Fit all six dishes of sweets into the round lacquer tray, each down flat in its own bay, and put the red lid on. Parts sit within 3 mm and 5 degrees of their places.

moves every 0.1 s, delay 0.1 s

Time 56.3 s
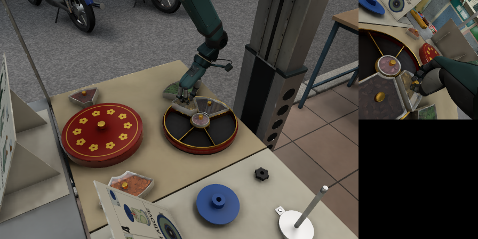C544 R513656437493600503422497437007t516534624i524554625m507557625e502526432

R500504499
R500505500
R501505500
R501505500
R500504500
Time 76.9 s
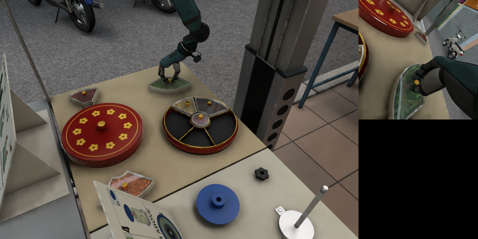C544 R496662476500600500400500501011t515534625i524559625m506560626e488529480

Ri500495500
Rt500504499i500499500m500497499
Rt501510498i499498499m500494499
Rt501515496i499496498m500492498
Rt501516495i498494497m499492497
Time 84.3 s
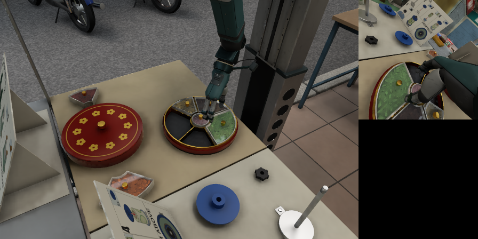C544 R533649415506600497437501422068t515505625i524589625m507587626e523517409

R443477521499530493500
R443477521499529493500
R443477522498527493500
R443477522498526494500
R443477522498525494500
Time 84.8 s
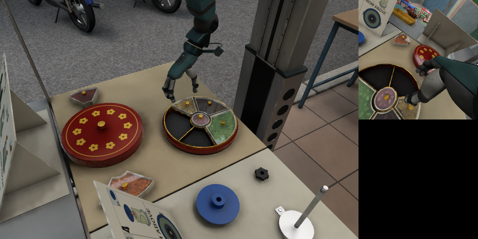C544 R506637424516598489408511463069t515505625i524589625m507589626e503498430

R443476522497524494500
R443476523497523494500
R444477523497522494500
R444477522497520494500
R445477522497519495500
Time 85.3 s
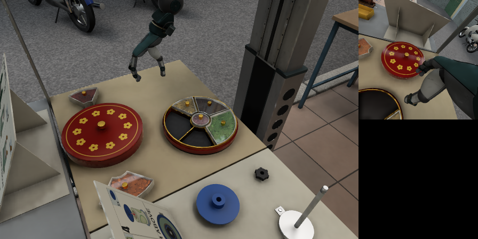C544 R478625434519595476402521504069t515505625i524589625m507589626e497481450

R445477522497519495500
R445477522497519495500
R445476522497518495500
R446476522497517496500
R446477522497517496500
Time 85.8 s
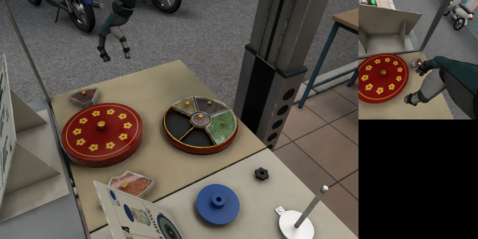C544 R450613444518591464411531534069t515505625i524589625m507589626e497474463

R446477522497516496500
R446477521497516496500
R446477520497516496500
R448478520497515496500
R456481518497513497500
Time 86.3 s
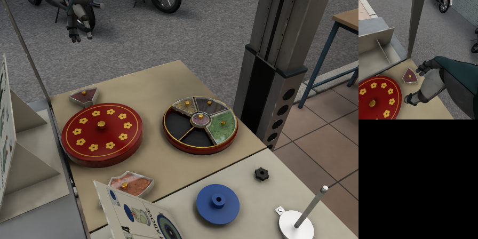C544 R422601453514588454427541556069t515505625i524589625m507589626e495476470

R467486513498509498500
R480491508499505499500
hold
R498499501
hold
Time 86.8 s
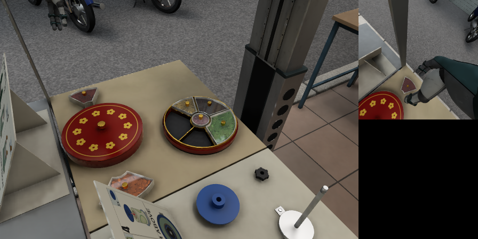C544 R407595459510586449438545564069t515505625i524589625m507589626e492482474

hold
R500501500
R500504500e500504500
R500509500e500509500
R500515500e500515500
R500519500e500519500
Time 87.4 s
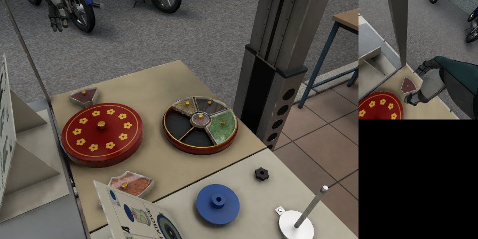C544 R407596459510586449438545564069t515505625i524589625m507589626e492484474

R500524500e500523500
R500528500e499526500
R500526500e499524500
R500521500e500520500
R500518500e501518500
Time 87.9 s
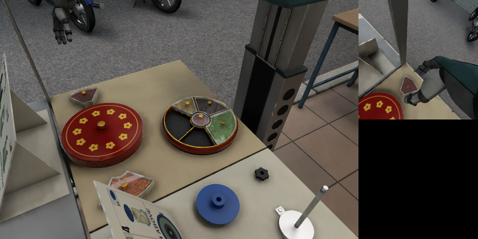C544 R407609459510586449438545564069t515505625i524589625m507589626e491496474

R501519500e501519500
R500520500e500521500
R500520500e500521500
R500522500e500522500
R500521500e500521500
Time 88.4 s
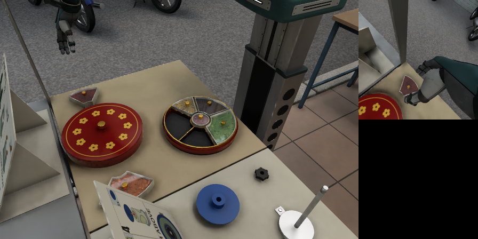C544 R407619459510586449438545564069t515505625i524589625m507589626e491506474

R500520500e500521500
R500521500e500521500
R501522500e500521500
R500522500e500521500
R500520500e500521500
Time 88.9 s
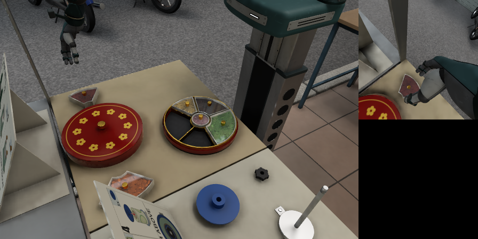C544 R407630459510586449438545564069t515505625i524589625m507589626e491517474

R500522500e500522500
R500520500e500521500
R500521500e500521500
R500520500e500520500
R500520500e500520500
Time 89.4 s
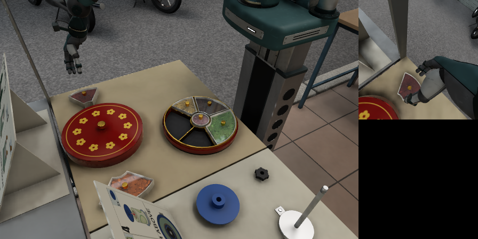C544 R407641459510586449438545564069t515505625i524589625m507589626e491528474

R500520500e500520500
R500520500e500520500
R500519500e500519500
R500515500e501517500
R500511500e502513500
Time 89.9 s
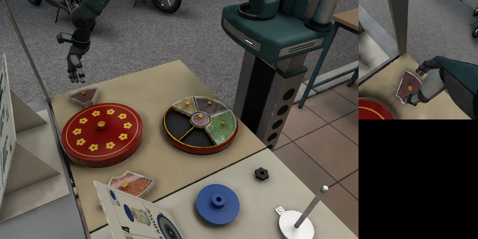C544 R407651459510586449438545564069t515505625i524589625m507589626e491538474

R500505500
hold
hold
hold
R500501500
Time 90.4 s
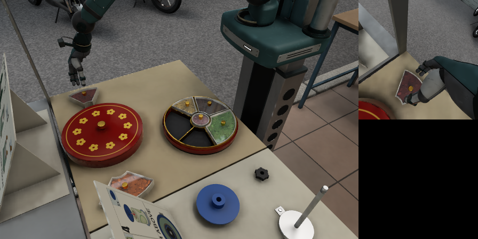C544 R407654459510586449438545564069t515505625i524589625m507589626e492541474

hold
R500502500
R500504500
R500506500500501500500
R500507500
R500507500
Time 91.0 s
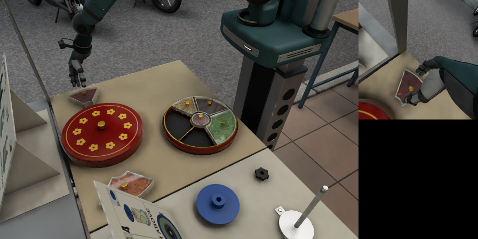C544 R407656459510586449438545564069t515505625i524589625m507589626e491542474

R500506500
R500505500
R500506500
R501506500
R501506500
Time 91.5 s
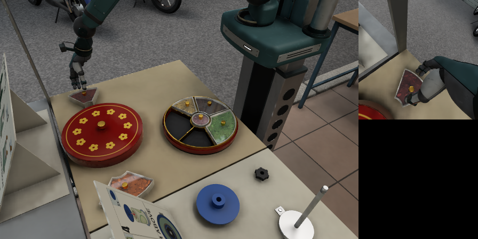C544 R407659459510586449438545564069t515505625i524589625m507589626e491545474

R500506500
R500506500
R500505500
R500505500
R500506500
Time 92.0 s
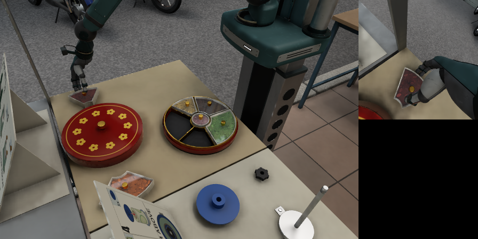C544 R407661459510586449438545564069t515505625i524589625m507589626e490547474

R500506500
R500506500
R500505500t500502500i500498500m500498500
R500505500t500504500i500495500m500495500
R500504500
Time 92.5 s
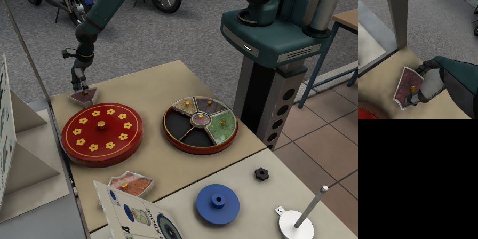C544 R407664459510586449438545564068t515505625i524588625m507588626e489549474

R500503500t500504500i500495500m500495500
Rt500504500i500495500m500495500
Ri500495500m500495500
Rt500499500i499500500m500499500
Rt500504500i499499500m500499499
Rt500508500i499498500m500498499
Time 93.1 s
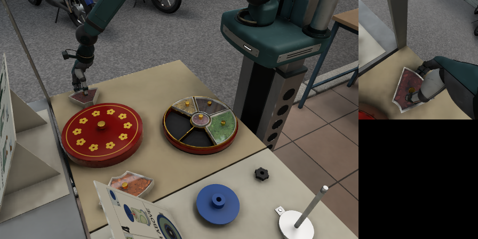C544 R407665459510586449438545564059t515508625i524583625m507582626e489550474

hold
Ri500496500m500497500
Rm499496500
R499500499501495499500
R498500498503489497500
R496501496506481495500
R494501494507474495500
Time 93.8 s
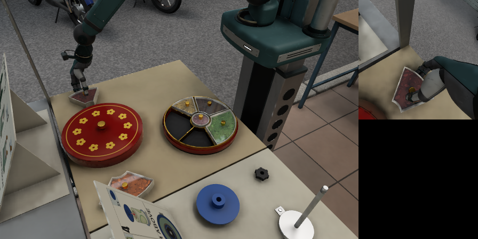C544 R407665459517587453433545559057t515510625i524582626m506581625e489551473

R494501492508469495500
R495501491508466496500
R496501490507465497500
R498501490507465498500
R499501490506465499500
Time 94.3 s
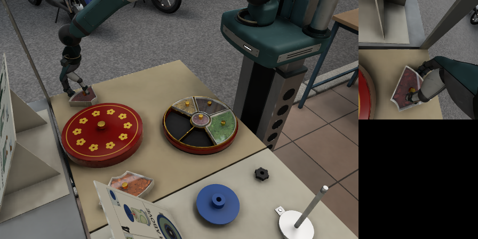C544 R405665456542589482413545520056t515510625i524582625m506580625e487563471

R500501490506465499500
R501501490506465500500
R502501490506465501500
R504501490506465502500m501499500
R505501491506465502500
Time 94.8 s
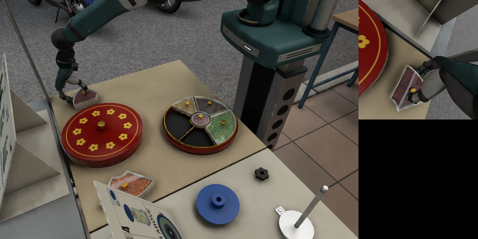C544 R405665453540590519415544471056t515510625i524582625m506580625e487569467

R506501493506467503500
R506502493506469503500
R506501495505475503500
R505501497503482503500
R503501499502490502500t500503500i500498500
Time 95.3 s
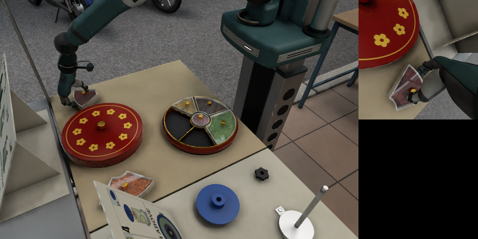C544 R407665450518588543438545435056t515510625i524582625m507580626e488563463

Rt500499500i500501500m500501500
Rt500497500i500503500m500503500
R500501500500500499500t500496500i500505500m500505500
Rt500497500
Rm500503500
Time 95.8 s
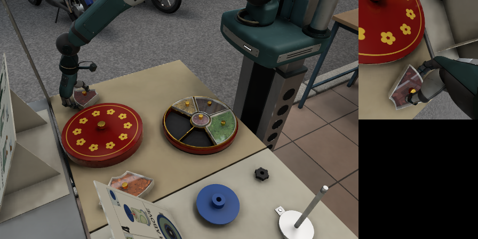C544 R407666450515588545442545432063t514506625i524586625m507583626e488561463

Rt500501500i500502500m500505500
Rt500501500i500502500
R500491501
R500479501500501501500t501501500i500499500m500497500
R501472502497509504500t501510500i500489500m500488500
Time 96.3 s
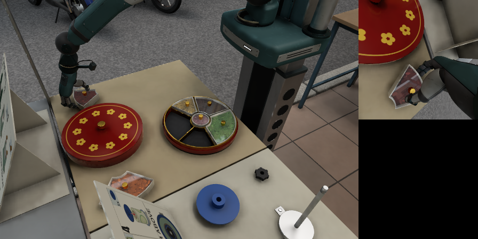C544 R407663450515588545442545432067t514506625i524588626m507588625e488560463

R503475505493520509500
R504485508488529513500t500510500i500489500m500488500
R506496510485533515500t500510500i500488500m500488500
R506504510483533514500t500509500i500489500m500494500
R506506509482530514500t500510500i500494500m500494500
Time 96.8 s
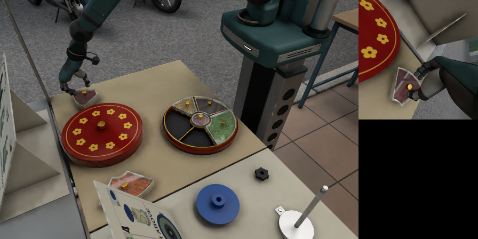C544 R409656453512597523411520458038t515519625i524572626m507571626e492542466

R505506507485524512500t500504500i500497500
R505506506488517509500t500501499i500498499m500498499
R502504503493510505500t500502500i500499500m500499500
R501503502t500502500
hold
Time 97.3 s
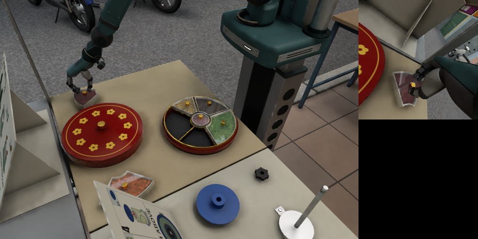C544 R410658455500600500401500488027t515525625i524567625m507567625e494537469

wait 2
R500501500
R500503500
R500505500
R500506500
R501505501
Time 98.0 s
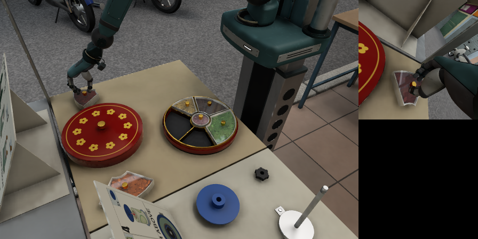C544 R411660455500600500401500488025t516527625i524567626m507567626e493538469

R501504501
R500503500t500506500i500494500m500494500
R500504500
R500503500t500506500i500494500m500494500
R500502500t499506500i500494500m500494500
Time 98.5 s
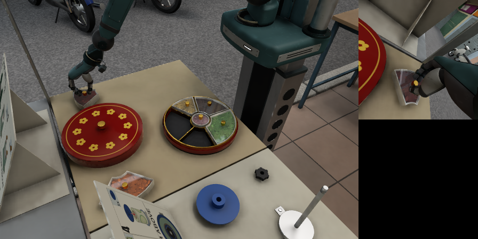C544 R411662455500600500401500488017t516531625i524563626m507563626e493540469

Rt499505500i500494500m500494500
Rt500501500i500494500m500494500
Rt500500499i500493499m500499499
R500500500500500499500t500507498i499497499m499496498
Rt501514496i499497498m499495497
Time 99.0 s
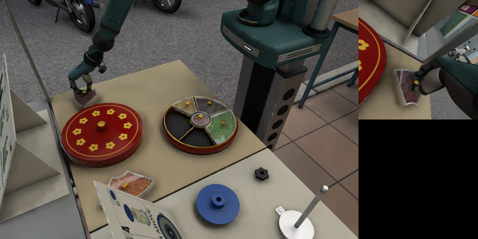C544 R411662455500600500401500488010t515532625i524556626m507558627e493540469

R500500500t501516495m499494497
Rt501513496
Rt501511497i499496499
Ri499495498
R500496500
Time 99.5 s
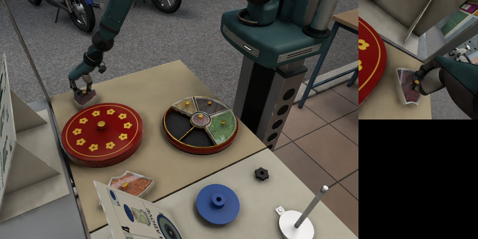C544 R411663455501600500401501488007t515535625i524557626m506558626e493540469

R500485500
R504474498
R515468493500498500500
R528471486500497500500t500512496
R541480479500495500500t500513496i498495498m500493497
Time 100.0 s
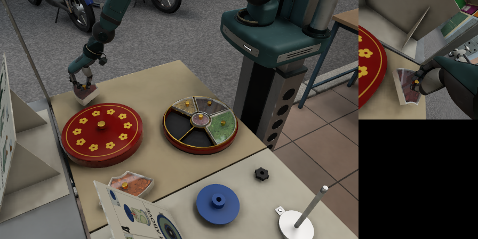C544 R415652453500600500401500486007t515535625i524556625m506558626e496533469

R549490475500494500500t501515495i498494498m500492497
R554496472500493500500
R556499471500492499500
R557500470500491499500
R556500470500491499500
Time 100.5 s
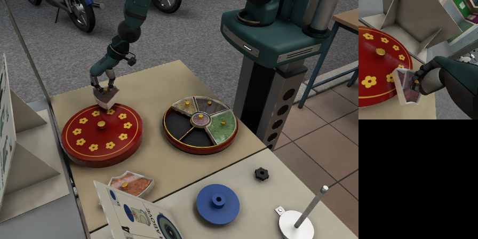C544 R440648440500600500403500474007t515536625i524556625m506559626e506519463

R556500469500490500500
R556500469500489500500
R557501469500489499500
R557500469499489499500
R557500469499487499500
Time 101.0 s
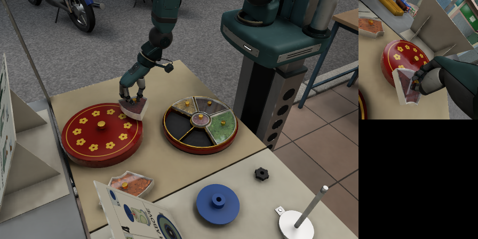C544 R469648426500600500410500457007t515536625i524556625m506559626e515512454

R557500469500486500500
R557500468500485500500
R557500467499485499500
R557500467499484499500
R556501468500483499500t500514496m500491496
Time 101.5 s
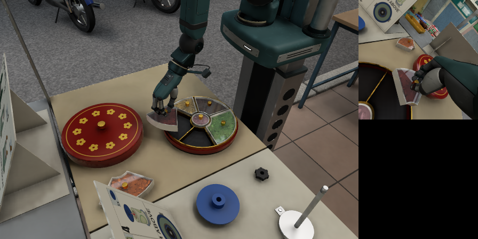C544 R497648411500600499423499436007t515536625i524556625m506559626e526509443

R554501471500483499500
R548502474499485499500
R537504481499489499500
R524506487499493499500
R512505494
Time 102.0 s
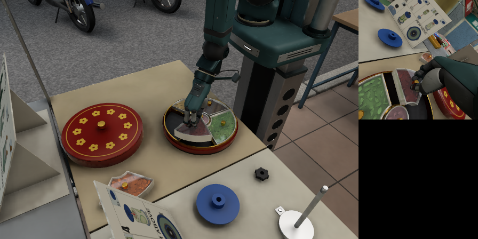C544 R519649400500600499441499419007t515535625i524556625m507559626e537509432

R505502497
hold
hold
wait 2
R500500500
R501502501499499501500
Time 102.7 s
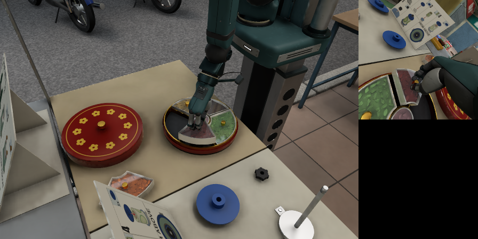C544 R521650398500600499442499418007t515535625i524556625m507559626e538510430

R501503501498499502500
R502505502
R501505502499499501500
R501504501
R500503501
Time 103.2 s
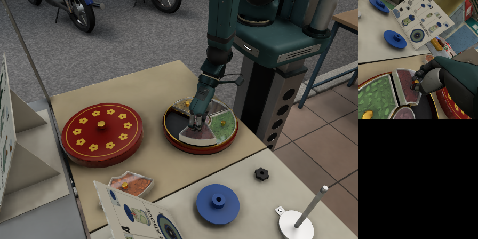C544 R521652399498600497443497418007t515535625i524556625m507559626e537512428

R500502500
R500502500
R500503499
R499503498
R499503498
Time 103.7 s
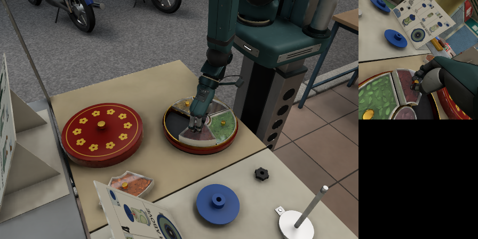C544 R522654399498600497444496418007t515535625i524556625m507559626e536514426

R500502499
R500502500
R500503500
R500504501
R500505501
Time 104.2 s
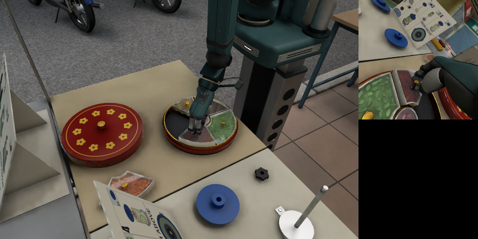C544 R521656398498600497444496417007t515535625i524556625m507558626e535516425

R500505501
R500505501
R500505500
R500505500
R500505500
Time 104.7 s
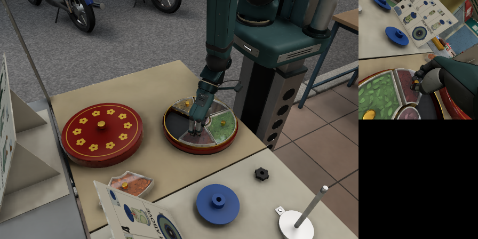C544 R521658399498600497444496418007t515535625i524556625m507559626e534519423

R500504500
R500502499
hold
hold
R500500500t501514495i499495498m499490495
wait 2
